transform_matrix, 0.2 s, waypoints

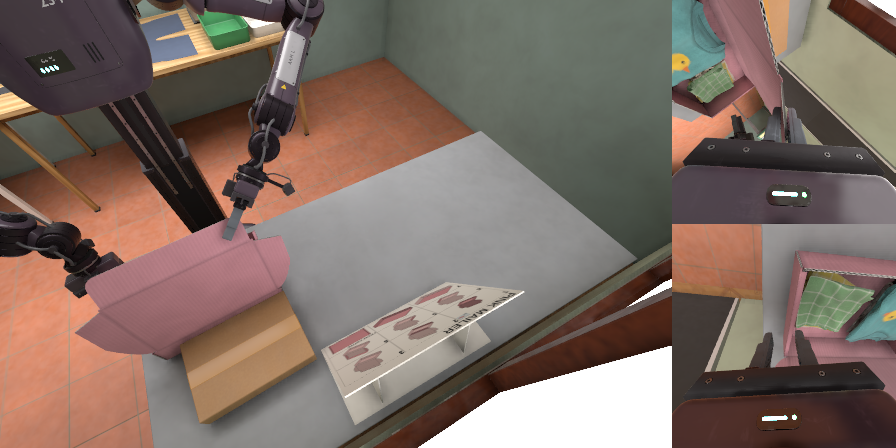R 394 -197 135, 40 7 -91, -19 98 0, 31. L 482 127 318, 49 -71 -50, 69 -2 72, 9. Base. Camera 929 186 885, -51 23 -83, 47 88 -4
right matrix: -0.898 -0.190 0.397 0.394 -0.175 0.982 0.074 -0.197 -0.404 -0.003 -0.915 0.135; gripper: 0.031
left matrix: 0.523 0.695 0.495 0.482 0.702 -0.022 -0.711 0.127 -0.483 0.719 -0.499 0.318; gripper: 0.009
base: 0.000 0.000 0.000

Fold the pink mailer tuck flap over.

right matrix: -0.907 -0.087 0.413 0.389 -0.080 0.996 0.032 -0.184 -0.414 -0.004 -0.910 0.120
left matrix: 0.525 0.689 0.500 0.482 0.702 -0.019 -0.712 0.127 -0.481 0.725 -0.494 0.319
